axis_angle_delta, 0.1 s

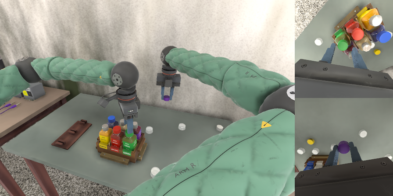R 809 -355 171, 0 0 -100, 21 -98 0, 31. L 553 -254 165, 0 0 -100, 80 60 0, 47. Camera 135 -451 556, 83 24 -50, 29 -96 2

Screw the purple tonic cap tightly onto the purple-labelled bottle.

right position: 0.0 0.0 0.0; gripper: 2.5
left position: 2.2 2.1 2.4; rotation: 0.01 0.00 1.00 12.6
